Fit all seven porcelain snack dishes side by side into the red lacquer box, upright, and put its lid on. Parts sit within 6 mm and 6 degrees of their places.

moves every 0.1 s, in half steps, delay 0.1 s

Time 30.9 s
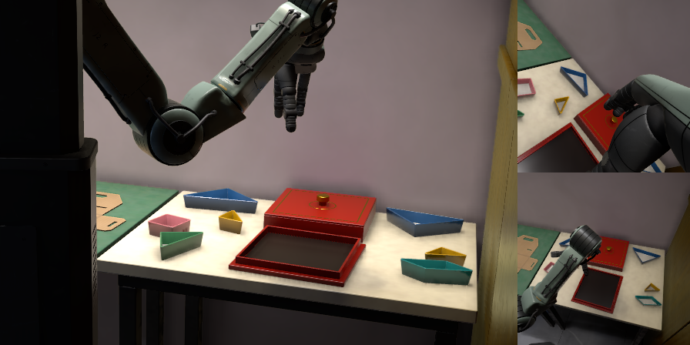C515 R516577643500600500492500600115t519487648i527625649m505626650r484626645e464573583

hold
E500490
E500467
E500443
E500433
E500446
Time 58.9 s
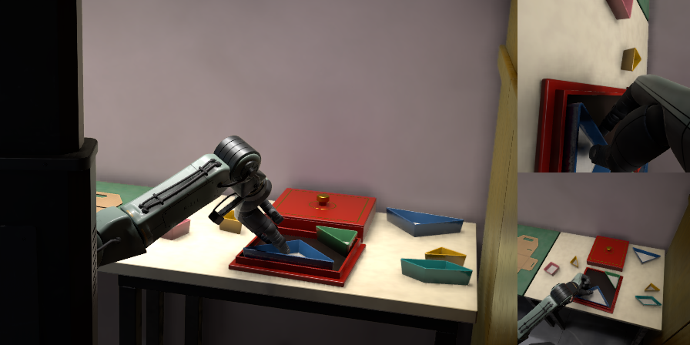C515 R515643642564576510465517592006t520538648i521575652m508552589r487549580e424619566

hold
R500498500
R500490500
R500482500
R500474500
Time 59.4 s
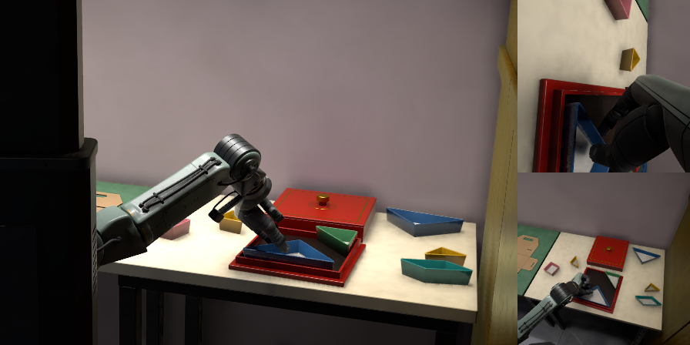C515 R515641642564576510465517592005t520539649i521573650m508552589r487549580e425619566

R500470500
R503468503500508503500
R508472506497516505500
R512480511495524507500
R517486514495532510500
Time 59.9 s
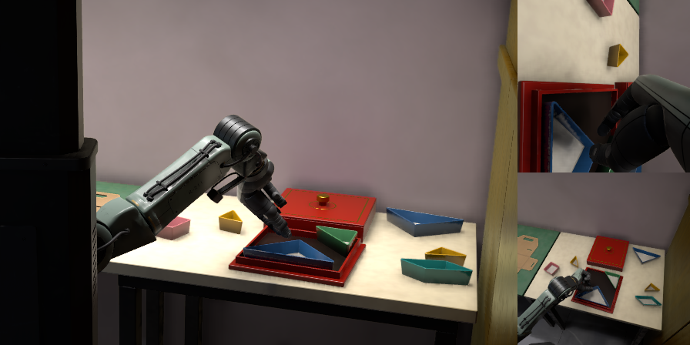C515 R516634642562578504472518594005t520539649i521573650m508552589r487549580e428618569

R517492514496536511500
R519494513496536511500
R519496513498534510500
R519496513498534510500
R516498512499536511500
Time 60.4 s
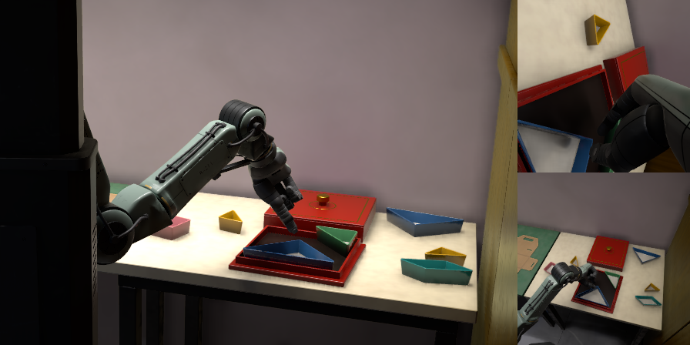C515 R521632645551584482504519598005t520539649i521573650m508552589r487549580e435615577

R519496513499536511500
R520496511499534511500
R520496511501534510500
R519498510501534510500
R519498510504534510500
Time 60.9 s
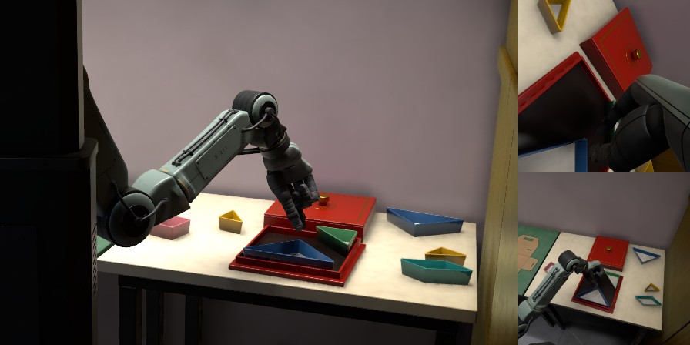C515 R525632648532589466535522591005t520539649i521573650m508552589r487549580e443611586

R519496510504536510500
R519496510504536510500
R519498510505534509500
R519498507505534509500
R521496509505534509500
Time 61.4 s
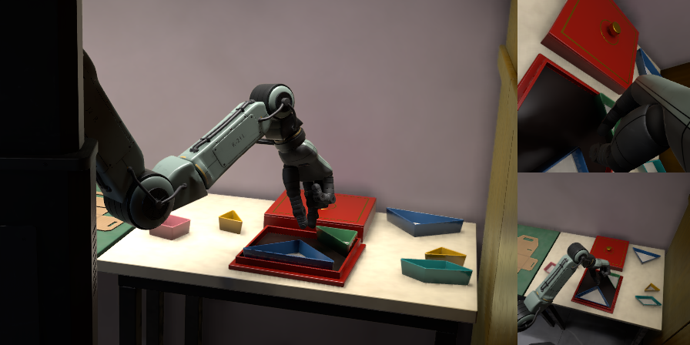C515 R530631650510592462561524575005t520539649i521573650m508552589r487549580e450605593

R521496509505534509500
R519498507507536508500
R519498507508536506500
R518498505508534506500
R520498504508534506500
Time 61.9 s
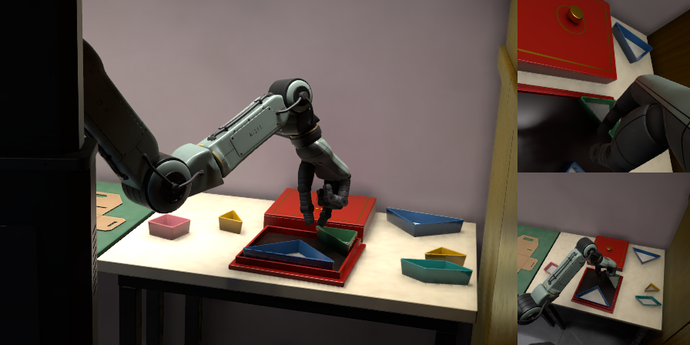C515 R535631653490594468582526552005t520539649i521573650m508552589r487549580e457599598

R521498506508534506500
R518498505508534506500
R517496507510536505500
R518496505511536504500
R518496505511534504500
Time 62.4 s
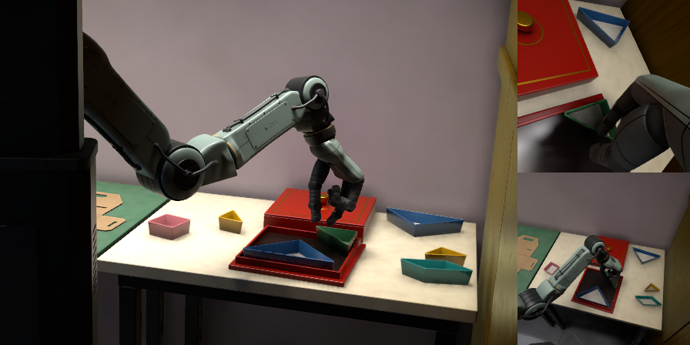C515 R539630655476595483593528524005t520539649i521573650m508552589r487549580e463594601

R517498504511534504500
R517500504510536502500
R515498505510536502500
R515498505510534502500
R514498504511534501500
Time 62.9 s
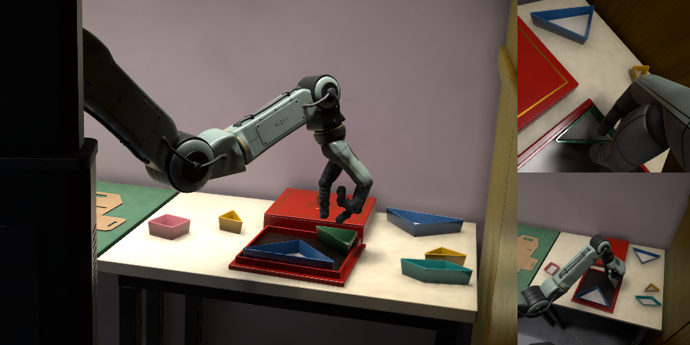C515 R544630657470595502595530494005t520539649i521573650m508552589r487549580e467590602

R514498504510536499500
R515498505510536499500
R515498505510534499500
R514500504510534496500
R514500504510536496500
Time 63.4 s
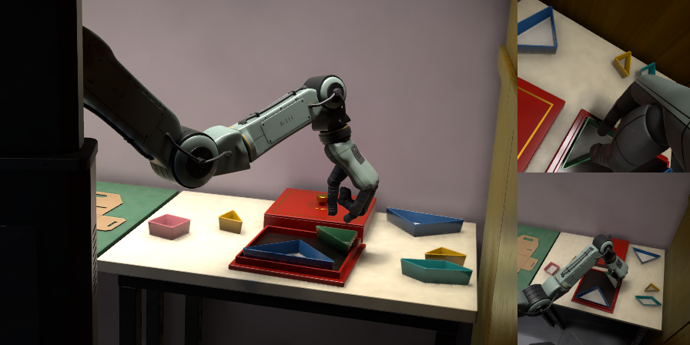C515 R548629659474594522588532465005t520539649i521573650m508552589r487549580e469588602

R512498505510536496500
R512498505510534496500
R510500505509532498500
R505500503504520499500
R501500502502506499500
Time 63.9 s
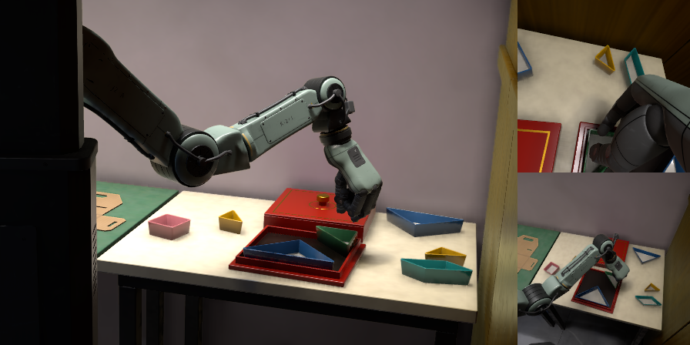C515 R552629661486592537574534442005t520539649i521573650m508552589r487549580e469588603

hold
R500498500
hold
hold
R504500502503516497500
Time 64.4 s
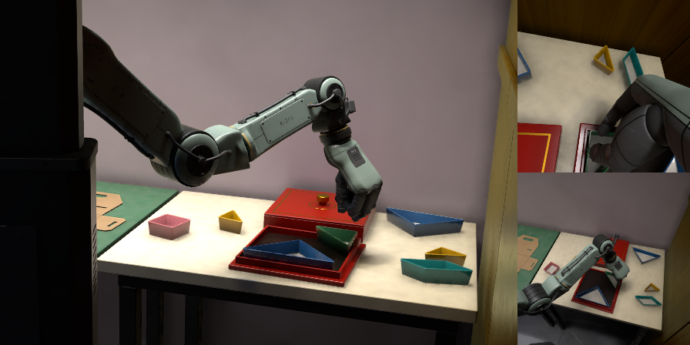C515 R552629661487592537573534441005t520539649i521573650m508552589r487549580e469588603

R510500505507532496500
R512498508509536495500
R512498508508534493500
R511500506506534492500
R511498506506536492500
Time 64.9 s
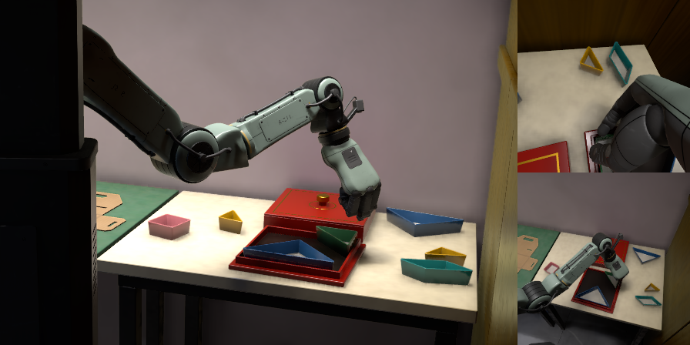C515 R556629663503589544556535425005t520539649i521573650m508552589r487549580e469587605

R511498509506536492500
R511500509506536492500
R511500509506536492500
R511498509505536490500
R511500509505536490500
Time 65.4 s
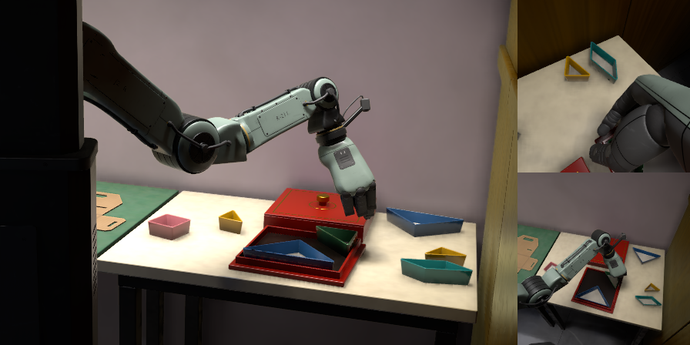C515 R560628666526585545529537412005t520539649i521573650m508552589r487549580e469583609

R509500511505534490500
R508498506503526492500
R505500503502520496500
R503500503
R500498503500502500500
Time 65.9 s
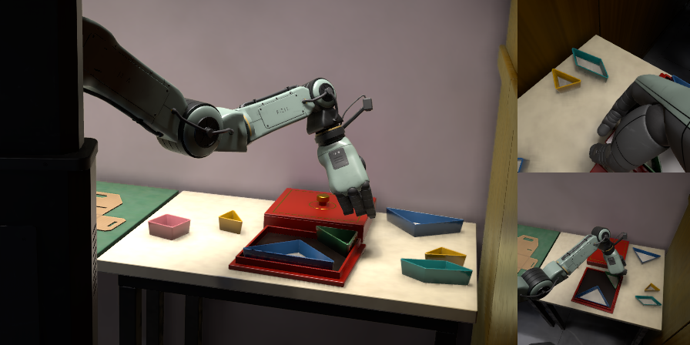C515 R563628667543582538508539408005t520539649i521573650m508552589r487549580e470578614

R500498500
hold
hold
R497500503
B500500499
B500500498
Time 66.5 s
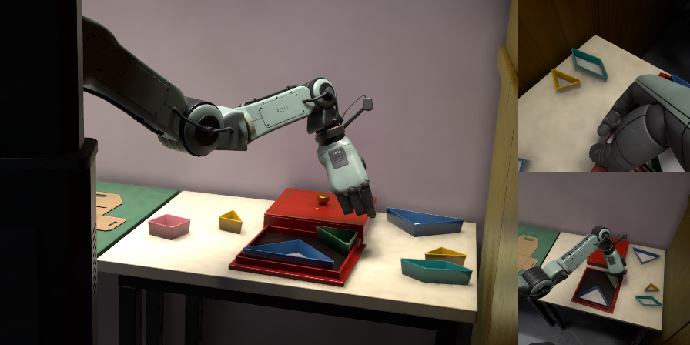C515 R563628667543582538508539408005t520539649i521573650m508552589r487549580e470577615

R498500501 B500500497
R497500503 B500500496
R495498507500498500500 B500500495
R494498508 B500500494
R492500509500498500500 B500500493
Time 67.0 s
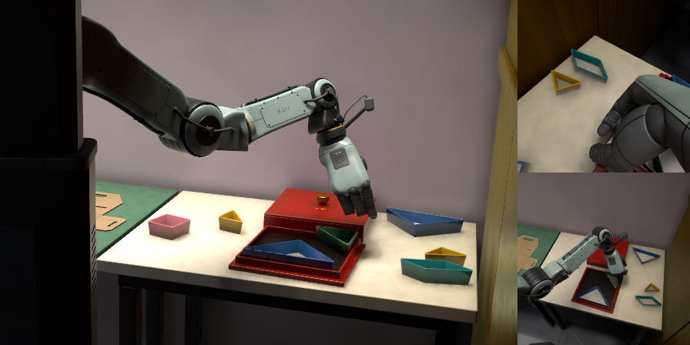C515 R564628667543582538508539408005t520539649i521573650m508552589r487549580e471577614

R491500511 B500500492
R488500514500498500500 B500500492
R487500515500496500500 B500500492
R484500518500496500500 B500500491
R482500519500496500500 B500500490
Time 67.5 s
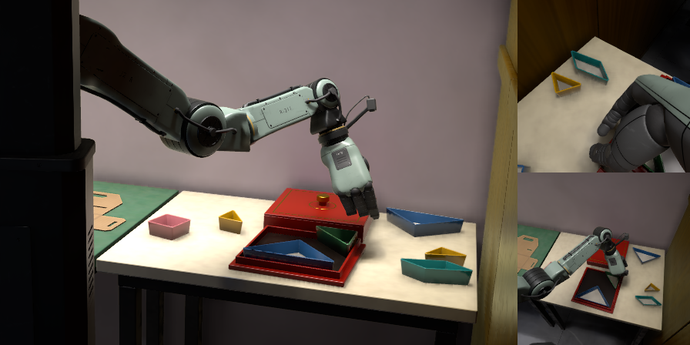C515 R565628666543582538507539408005t520539649i521573650m508552589r487549580e471577614

R484500518500496500500 B500500489
R481500518500496500500 B500500488
R480500523500496500500 B500500487
R479500524500496500500 B500500487
R478500526500496500500 B500500486
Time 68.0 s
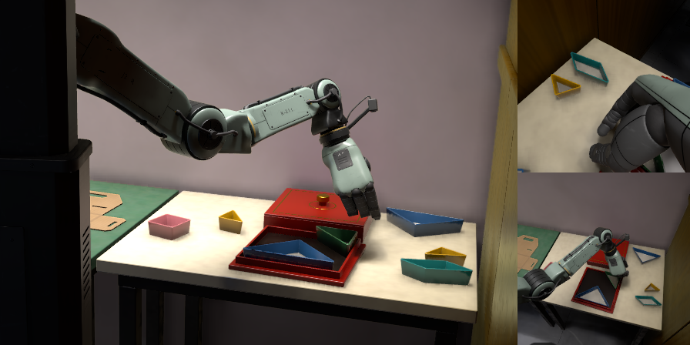C515 R565628665544582537507539408005t520539649i521573650m508552589r487549580e472578613

R475500529500494500500 B500500485
R476500529500494500500 B500500485
R473500530500494500500 B500500484
R472500531500494500500 B500500483
R471500533500494500500 B500500483
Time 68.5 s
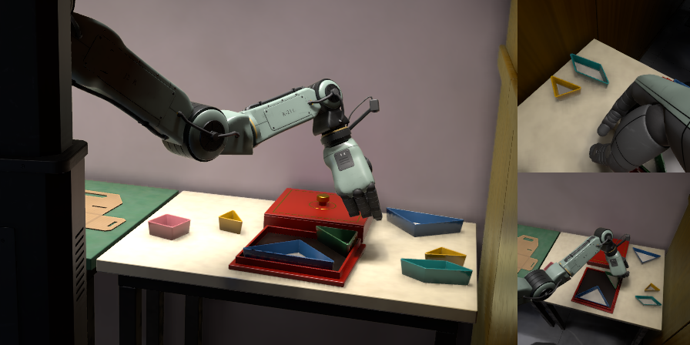C515 R566628664544582537506538408005t520539649i521573650m508552589r487549580e473579613

R470498535500492500500 B500500483
R470498537500492500500 B500500482
R469500536502494501500 B500500481
R469500537502494501500 B500500480
R467500538500492500500 B500500480
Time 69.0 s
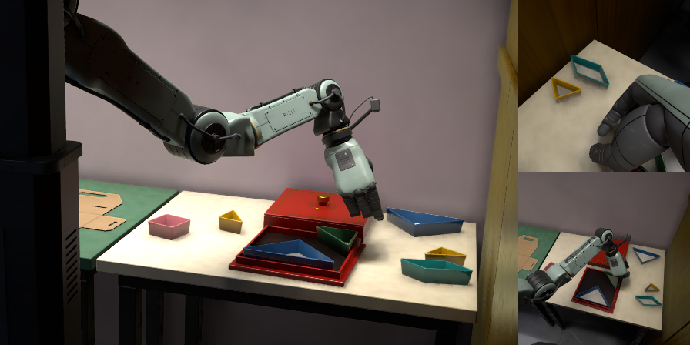C515 R567628663544582537505539408005t520539649i521573650m508552589r487549580e473580612

R465500541500490500500 B500500480
R463500543500492500500 B500500479
R464500543500492500500 B500500479
R464500544500492500500 B500500478
R462500545500492500500 B500500478
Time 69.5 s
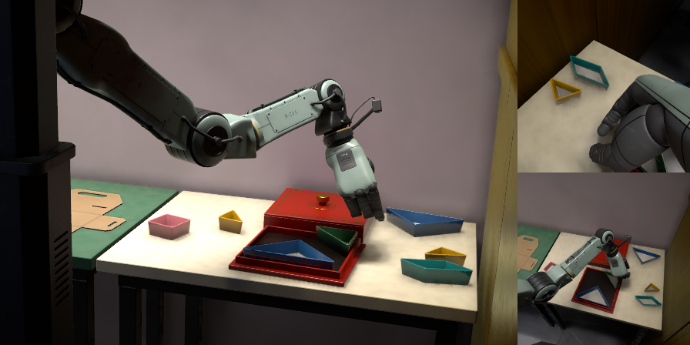C515 R567628662544582537505538408005t520539649i521573650m508552589r487549580e474581612

R461500545500490500500 B500500478
R459500548500490500500 B500500477
R460500547500492500500 B500500476
R461500547502490501500 B500500477
R459500549502490501500 B500500477
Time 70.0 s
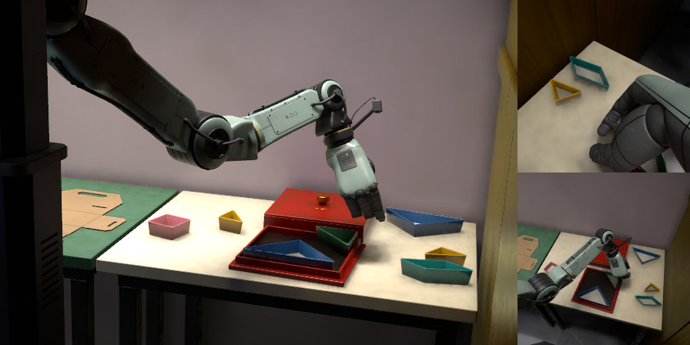C515 R568628662545582536505538408005t520539649i521573650m508552589r487549580e475582611

R458498551500490500500 B500500476
R457498550500490500500 B500500476
R459500549500490500500 B500500476
R458502549500490500500 B500500475
R457500550500490500500 B500500475
